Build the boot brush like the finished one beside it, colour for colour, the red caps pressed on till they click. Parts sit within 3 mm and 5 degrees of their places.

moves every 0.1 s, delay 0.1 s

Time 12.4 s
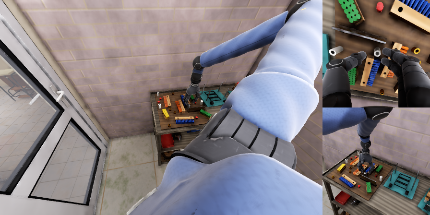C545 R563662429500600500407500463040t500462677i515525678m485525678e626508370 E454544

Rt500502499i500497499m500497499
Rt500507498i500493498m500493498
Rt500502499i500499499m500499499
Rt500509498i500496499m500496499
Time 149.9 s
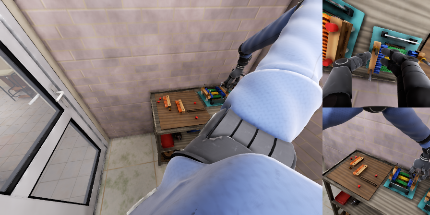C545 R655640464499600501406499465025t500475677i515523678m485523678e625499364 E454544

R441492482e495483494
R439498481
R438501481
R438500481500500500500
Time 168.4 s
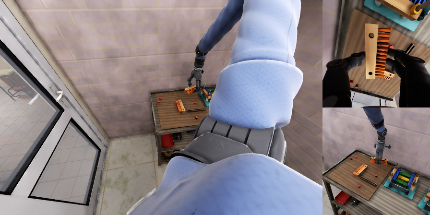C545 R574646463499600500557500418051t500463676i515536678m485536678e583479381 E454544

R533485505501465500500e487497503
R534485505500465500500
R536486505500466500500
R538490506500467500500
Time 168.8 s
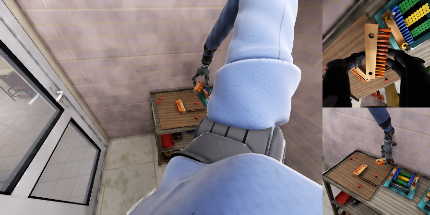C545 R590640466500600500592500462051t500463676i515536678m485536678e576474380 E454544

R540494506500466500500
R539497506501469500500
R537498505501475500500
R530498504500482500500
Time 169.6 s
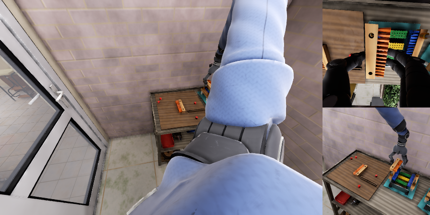C545 R612639470500600501598500518051t500463676i515536678m485536678e575479384 E454544

hold
hold
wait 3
R501500499499499500500
R501501500499499499500
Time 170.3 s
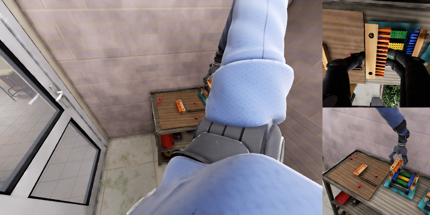C545 R612639470500600501598500518051t500463676i515536678m485536678e576480384 E454544

R501502500500499499500
R500503499
R500506498
R500510498
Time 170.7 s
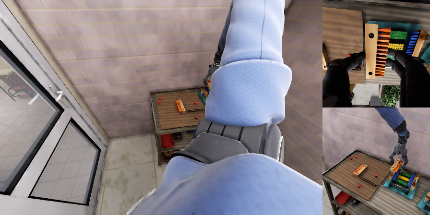C545 R613642470501600500598499519051t500463676i515536678m485536678e575482386 E454544

R500517499
R500522499
R500518498
R500510498
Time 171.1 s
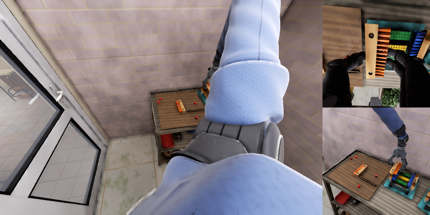C545 R613649471500600500598500519051t500463676i515536678m485536678e576486388 E454544

R499503498
hold
hold
hold
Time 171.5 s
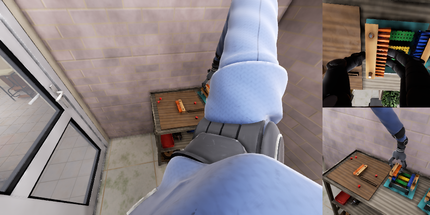C545 R613652470501600500598499519051t500463676i515536678m485536678e577488389 E454544

Rt500511498i500492499m500491498
R500497499t500504500i500497500m500497500
Rt500499500i500501500m500501500
R500496498t500498500i500502500m500502500
R500490498t500497500i500503500m500503500
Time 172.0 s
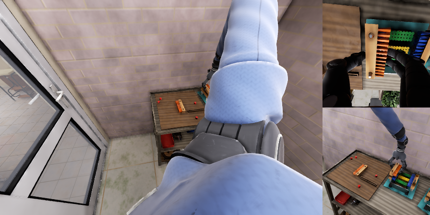C545 R613652470500600500598500519054t500461677i515538678m485538679e577488389 E454544

R498482498t500496500i500504500m500504500
R490475493t500495500i500506500m500506500
R479473487i500504500
R463481480
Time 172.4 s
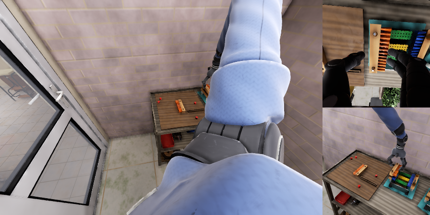C545 R608643468500600500598499519064t500456677i515543678m485543679e573480385 E454544

R450494474500501500500i500501500
R446507472e479492501
R446515472e484498503
R447518472500501501500e502502501
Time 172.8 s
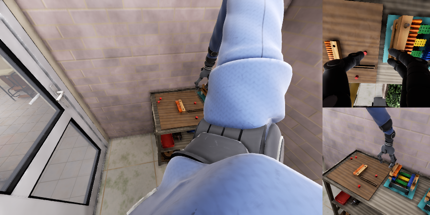C545 R587645457501600501598499518066t500455677i515543678m485544679e564472383 E454544

R447518471e519505498
R448517471e522508500
R447517471e518513504
R447516472499501500500
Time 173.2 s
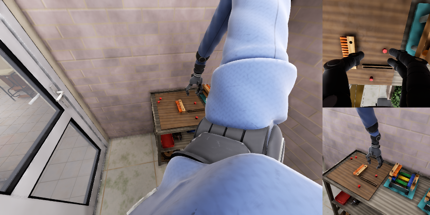C545 R564654445500600501599500517066t500455677i515543678m485544679e571473381 E454544

R450515474
R458514478e496514511
R467511481e512517508
R478506487e515515506
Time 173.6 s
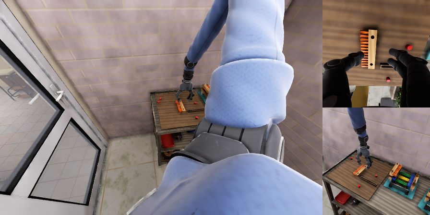C545 R548660437501600500599499516066t500455677i515543678m485544679e569475384 E454544

R487503491e506510505
R494501496e500507505
R497499498e500505504
Re501504503
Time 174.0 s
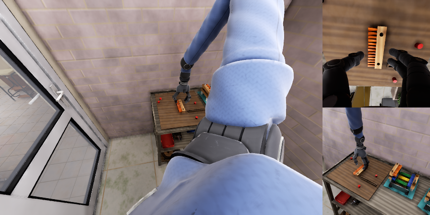C545 R542662434500600500599500516066t500455677i515543678m485544679e571478385 E454544

hold
hold
R501507499501501501500
R501516498
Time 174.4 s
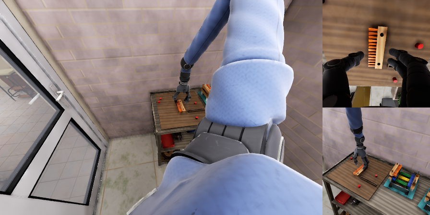C545 R542662434500600500599500516066t500455677i515543678m485544679e571478385 E454544

R501523498
R500524499
R500520498
R500512498
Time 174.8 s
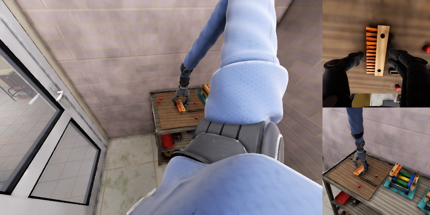C545 R542673434499600500599501515066t500455677i515543678m485544679e572488390 E454544

R500505498
hold
hold
hold
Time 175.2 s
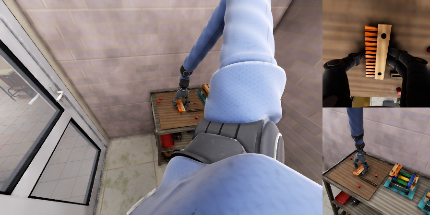C545 R542675434499600501599501515066t500455677i515543678m485544679e573489391 E454544

Rt500504500i500496500m500495500
Rt500505500i500495500
Rt500505500i500495500m500495500
Rt500505500i500495500m500494500
Rt500505500i500495500m500494500
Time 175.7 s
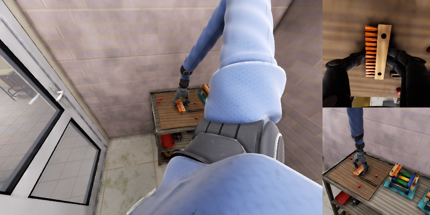C545 R542675434499600501599501515056t500460677i515538678m485539679e573489391 E454544

Rt500505500i500495500m500494500
Rt500503499i500498500m500498499
Rt500508498i500495499m500494498
Rt500514496i500491498m500490497
Rt500515496i500490497m500489497
Rt500515496i500489497m500488497
hold
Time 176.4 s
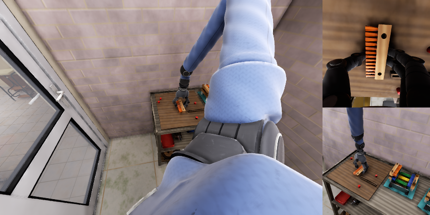C545 R542675434499600501599501515051t500463676i515536678m485536678e573489391 E454544

R500496498i500489498
R501489499e498496498
R504480500
R519473506
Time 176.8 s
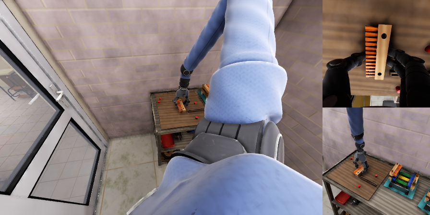C545 R543671434499600501599501515051t500463676i515536678m485536678e572486389 E454544

R535469512
R549469518
R556470521e516489487
R558471522e513491489
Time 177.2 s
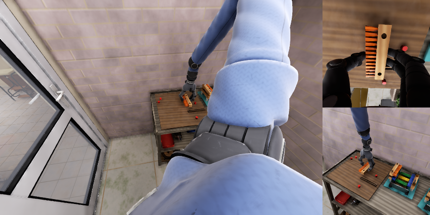C545 R559660440499600501599501515051t500463676i515536678m485536678e578479383 E454544

R557471521
R557470521
R557470521500499499500
R558470521
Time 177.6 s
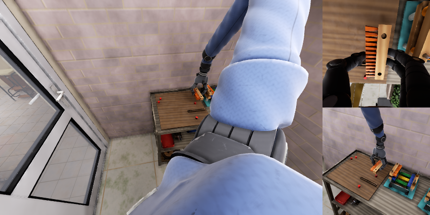C545 R586647451499600501599501516051t500463676i515536678m485536678e585473376 E454544

R558473521
R560480523
R562490523
R563497523500499500500
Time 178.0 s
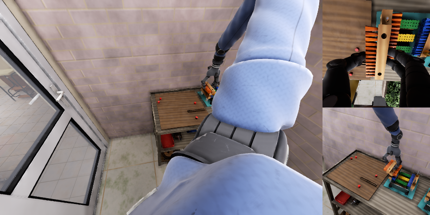C545 R608639460499600500599501516051t500463676i515536678m485536678e589474374 E454544

R563498523
R563498523
R559498521
R552498518
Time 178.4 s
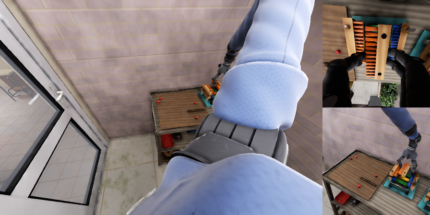C545 R635639471499600500598502517051t500463676i515536678m485536678e597485378 E454544

R542498515501499499500
R528499510
R516499505
R507498501
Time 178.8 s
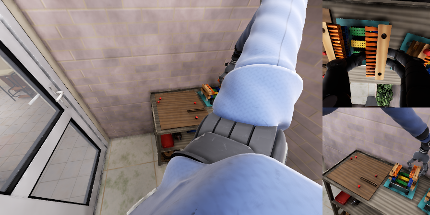C545 R651639477499600500598501518051t500463676i515536678m485536678e602497381 E454544

R502498499
hold
hold
hold
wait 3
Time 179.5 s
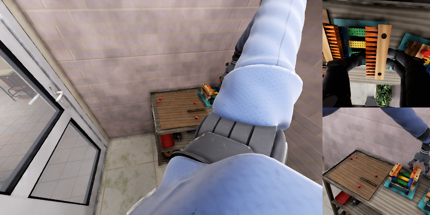C545 R652639478499600500598501518051t500463676i515536678m485536678e603497381 E454544

hold
R499497498
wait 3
R500500499501500500500
R501502499
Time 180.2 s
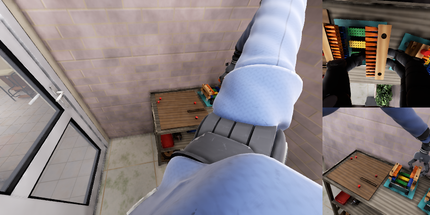C545 R652640478499600501598500518051t500463676i515536678m485536678e603497381 E454544

R501502499
R500502499
R500505498
R500510498
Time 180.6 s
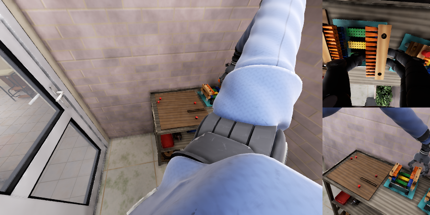C545 R652642478499600501598500518051t500463676i515536678m485536678e603498381 E454544

R500517498
R499522498
R500519498
R500511499
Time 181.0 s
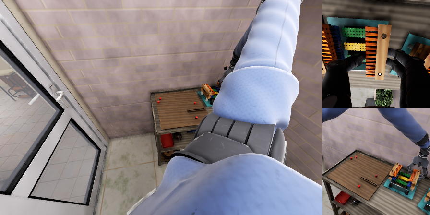C545 R652650478499600501598501518051t500463676i515536678m485536678e604503383 E454544

R499503498
hold
hold
hold
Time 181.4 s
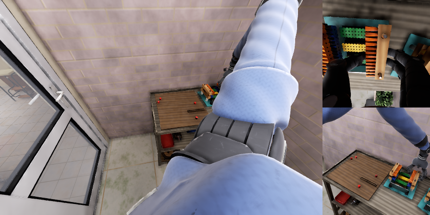C545 R652652478499600501598500518051t500463676i515536678m485536678e605505384 E454544

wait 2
Rt500507499i500494499m500494499
R500497498500499499500t500499500i500499500m500499500
Rt500498500i500502500m500501500
R499496499500500500500t500498500i500503500m500503500
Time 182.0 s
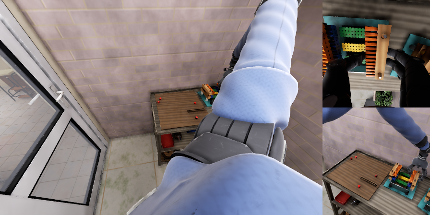C545 R652652478500600501598499519054t500461677i515537678m485537678e604504384 E454544

R499490499t500497500i500504500m500504500
R500483499t500495500i500506500m500506500
R500481498
R500484498
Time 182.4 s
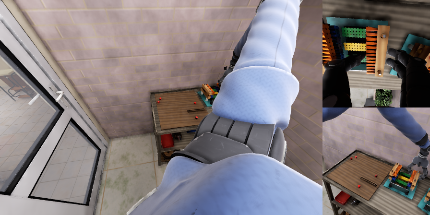C545 R652647478500600501598500519063t500456677i515542678m485542678e603501383 E454544

R500490499
R500496499
hold
hold
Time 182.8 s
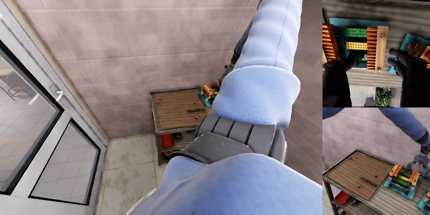C545 R653645478500600501598500519065t500455677i515543678m485543678e603500383 E454544

Rt500499500m500501500
Rt500493502i500507502m500507502
Rt500478505i500521504m500521504
Rt500465503i500537502m500537502
Rt500462499i500538499m500538499
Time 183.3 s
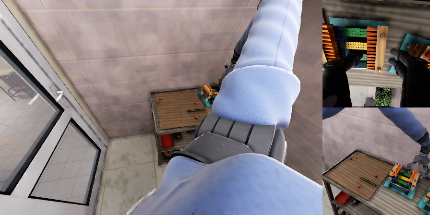C545 R652645478500600501598500519091t500442680i515556681m485556681e603500383 E454544

Rt500476497i500524497m500524497
Rt500490497i500514496m500514496
Rt500494498i500506498m500506498
Rt500495498
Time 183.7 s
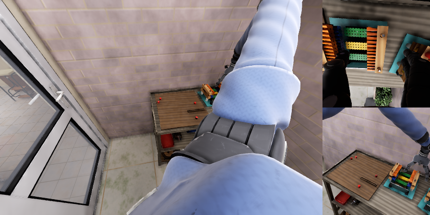C545 R652645478500600501598500519151t500412678i515586679m485586679e603500383 E454544

hold
R498497498t500504499i500495500m500496500
R494495493500502500500t500512500i500488500m500488500
R488491487500505500500t500512500i500488500m500488500
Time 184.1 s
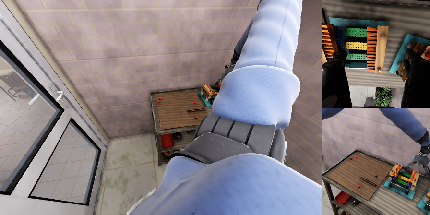C545 R652645478500600501598500519152t500409677i515589678m485590678e603500383 E454544

R478486478501509500500t500511500i500489500m500489500
R469482469501514500500t500508500i500489500m500489500e502473483
R462486461500521500500t500506500i500489500m500489500
R456493457499527501500t500505500i500489500m500489500
